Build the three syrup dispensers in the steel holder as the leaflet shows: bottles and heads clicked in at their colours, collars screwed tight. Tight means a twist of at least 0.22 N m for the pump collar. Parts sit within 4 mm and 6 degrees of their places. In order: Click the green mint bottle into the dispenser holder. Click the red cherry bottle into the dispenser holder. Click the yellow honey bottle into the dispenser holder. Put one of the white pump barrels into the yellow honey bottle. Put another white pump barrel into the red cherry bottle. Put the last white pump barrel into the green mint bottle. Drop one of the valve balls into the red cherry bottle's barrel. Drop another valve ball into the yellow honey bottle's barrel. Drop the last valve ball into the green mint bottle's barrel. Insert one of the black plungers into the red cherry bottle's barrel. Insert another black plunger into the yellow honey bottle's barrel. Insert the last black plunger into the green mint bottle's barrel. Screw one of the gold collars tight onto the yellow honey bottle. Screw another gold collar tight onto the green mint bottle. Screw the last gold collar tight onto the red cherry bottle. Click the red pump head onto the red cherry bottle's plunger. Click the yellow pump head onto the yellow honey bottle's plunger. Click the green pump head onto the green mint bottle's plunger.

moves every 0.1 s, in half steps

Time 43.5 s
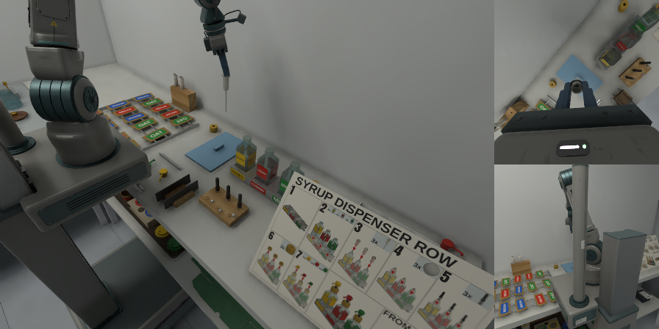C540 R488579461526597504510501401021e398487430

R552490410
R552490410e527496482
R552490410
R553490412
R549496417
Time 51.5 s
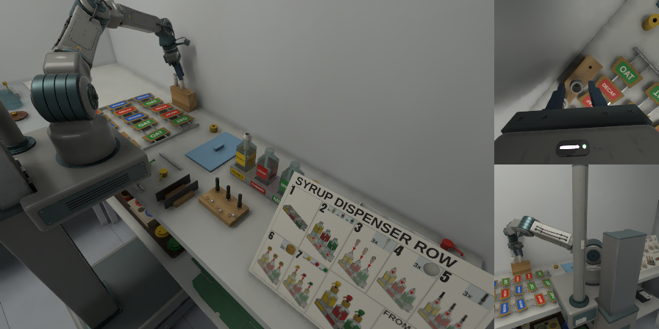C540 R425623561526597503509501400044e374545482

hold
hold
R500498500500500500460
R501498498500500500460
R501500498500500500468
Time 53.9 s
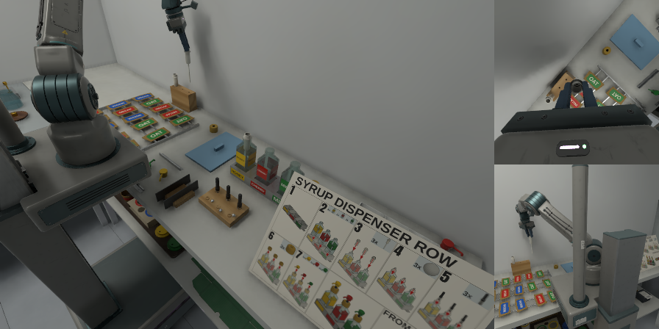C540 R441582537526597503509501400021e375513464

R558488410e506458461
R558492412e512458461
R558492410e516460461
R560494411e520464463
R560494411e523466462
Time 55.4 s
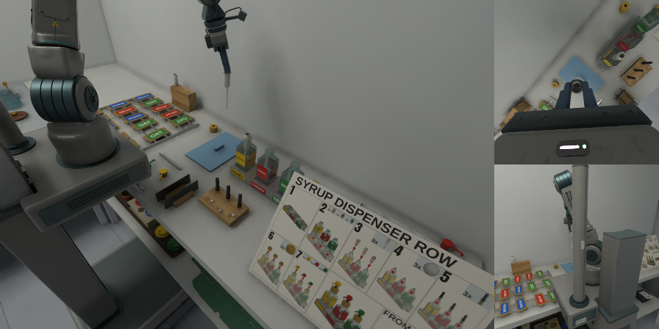C540 R489578465526597503509501400021e397489435

R558494410e537492478
R558494412e541496480
R559496413500498500500e542498482
R560496411
R558494410
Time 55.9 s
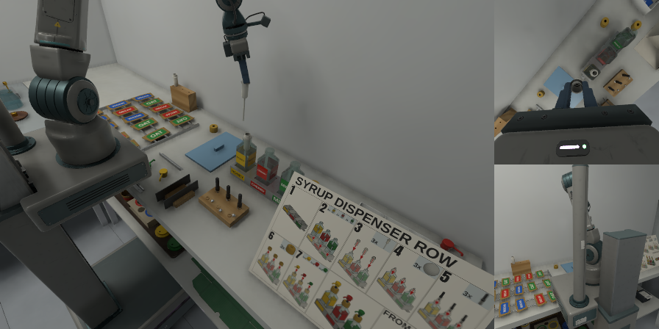C540 R505576441526597503510501400021e408488430

R558494410
R560496411
R558498412
R552504419
R547510429e551518496
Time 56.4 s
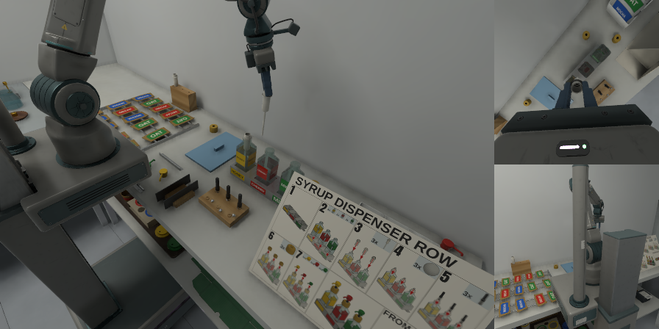C540 R520576418526597503510501400021e423491426

R535518450
R520522472
R506514487
R500504496
R500500500
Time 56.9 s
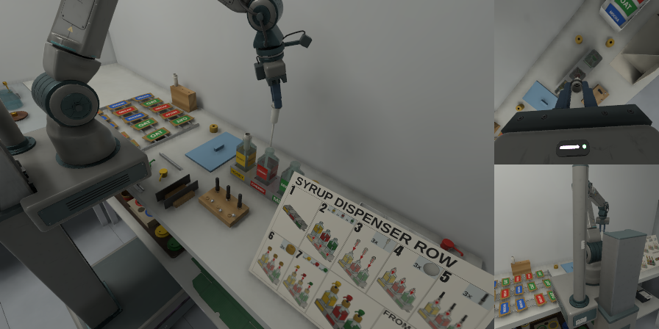C540 R525579410526596503510500400021e429494426

hold
hold
R501506503
R503514504
R504518502499500502500
R500522500
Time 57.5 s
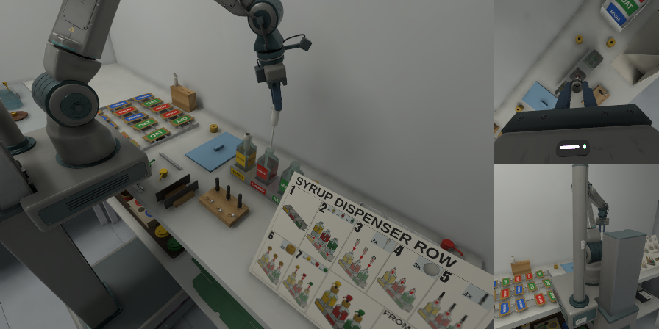C540 R526582410526597503510500400021e430495426

R498542499
R498562499
R502572501
R500572500
R498562499
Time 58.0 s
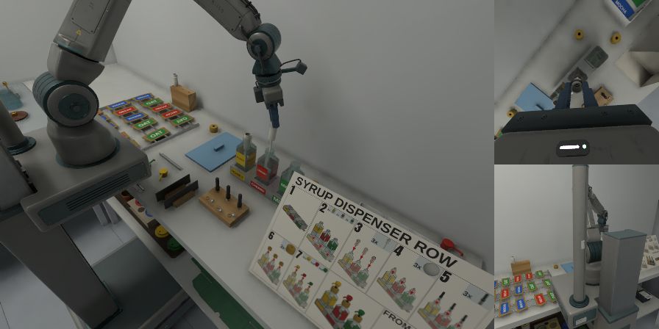C540 R526598410525597502510500400021e436499428

R498550499e523518509
R500540500e518516509
R502536501
R500536500
R500536500
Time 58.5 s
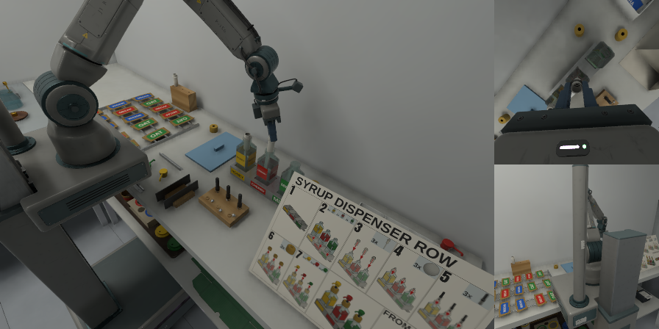C540 R526609410525597502510500400021e442503429

R500524500
hold
hold
hold
R500514500
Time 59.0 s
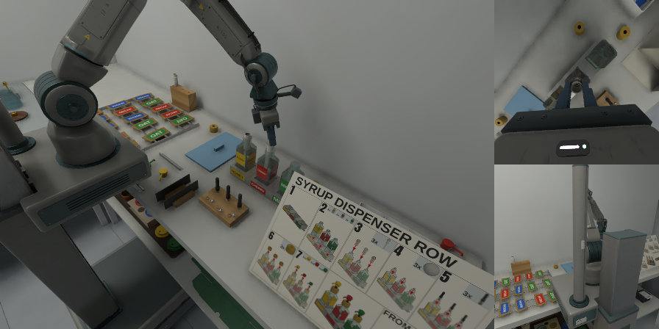C540 R526612410525597502510500400021e443504429

R500528500
R500530500
R500520500500500500519
R498510499
hold
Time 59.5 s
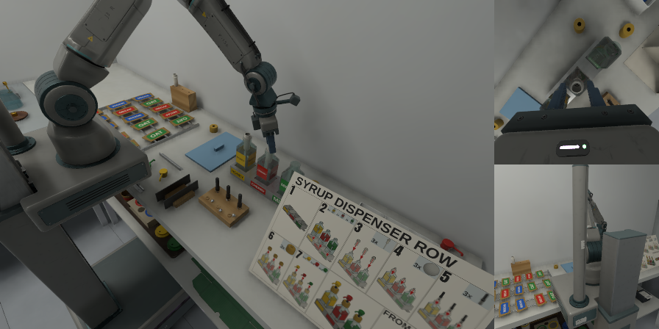C540 R526618410525597502510500400040e446506429

R500500500
R500496500
R498478504
R492460512
R473456538500498500500
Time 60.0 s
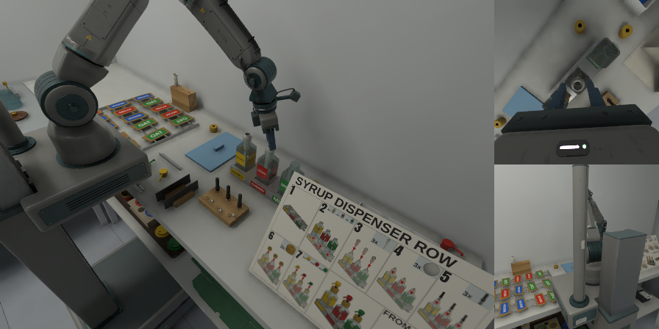C540 R526614411525597502510500400040e443504430

R456464565500498500504
R445476582500496500500e434478535
R441486587
R441494587500498500500
R442498585500496500500
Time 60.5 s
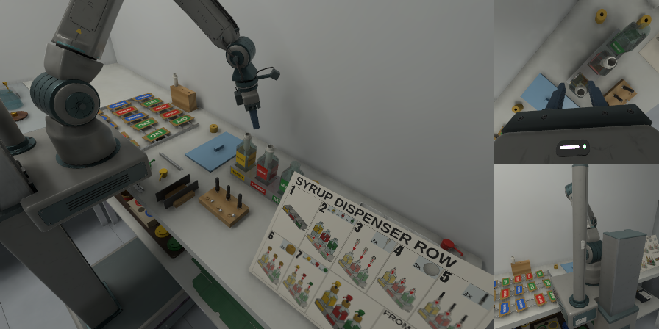C540 R511608432526597503512500401044e426498437

R441500587
R441500587500498500500
R440500589500496500500
R439500586e442504532
R441498587500496500500e442506534
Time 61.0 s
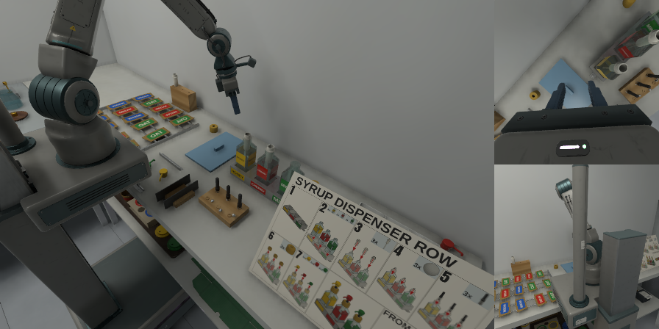C540 R495608455526597504515500401044e411497445

R440500589e443508531
R441500587500498500500e445510527
R441500587500496500500e447512528
R441498587e448514526
R440500589502496501500e448518526
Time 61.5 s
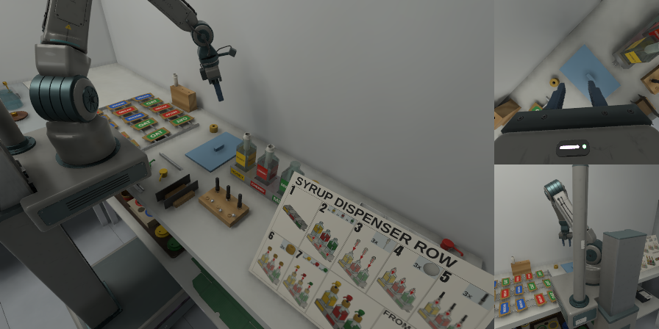C540 R479607479526597505518500402044e396500452

R441500587e450520525
R441498587500498500500
R441500587500496500500
R441500587
R441500587500496500500
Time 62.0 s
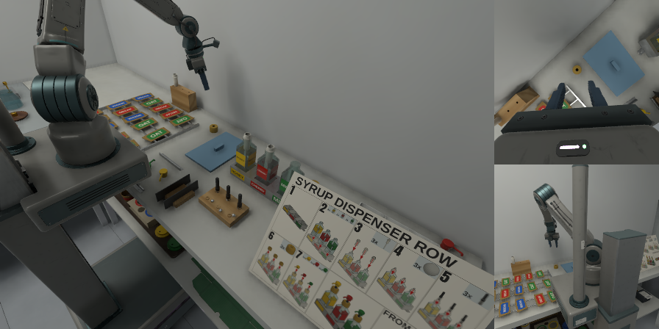C540 R462607503525597506521500402044e383506459

R441498587500496500500
R441500587e461534526
R441500587502496501500e465538527
R441500587
R441498587500496500500
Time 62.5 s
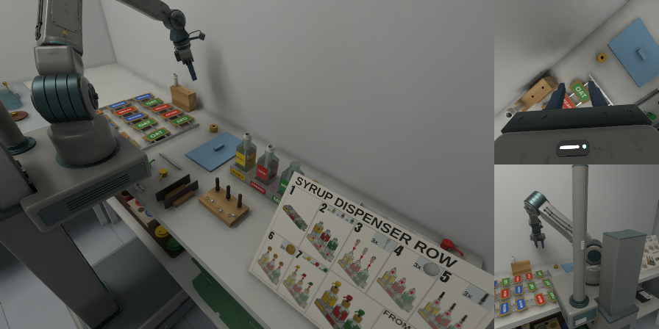C540 R446607526525597507524500403044e373515466

R442500585
R441500587500496500500
R441500587
R441500587502496501500
R441500587e496556531
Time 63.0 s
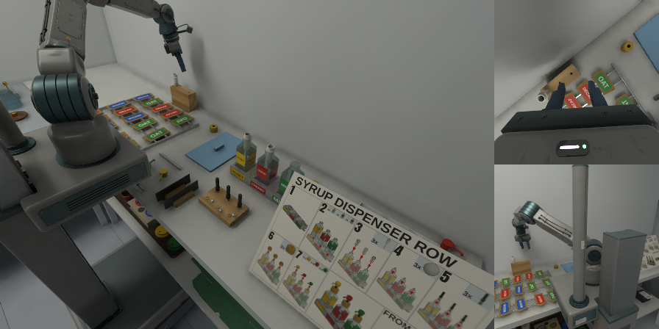C540 R429607550525597507527500404044e370527473

R442502585502496501500
R447508579
R456512568500498500500
R468520549500498500500
R482524529
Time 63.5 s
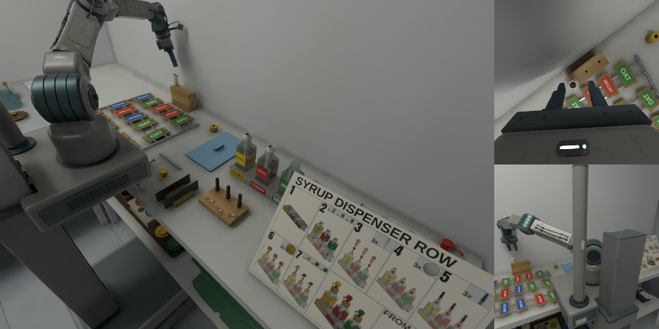C540 R416610569525597507529500404044e373543482

R492516512
R498504504
hold
hold
hold
hold
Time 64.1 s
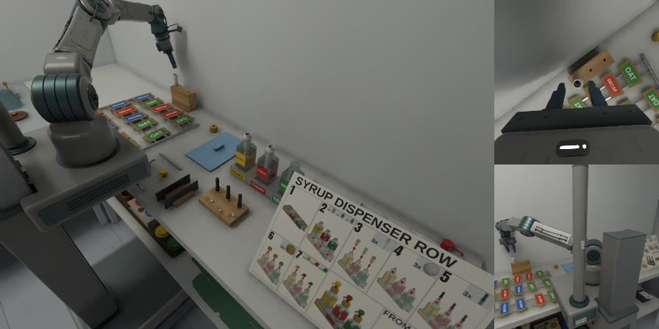C540 R415612570525597508529500404044e374545482

R501518498
R499536497502498501500
R498544499
R498538499
R500530500
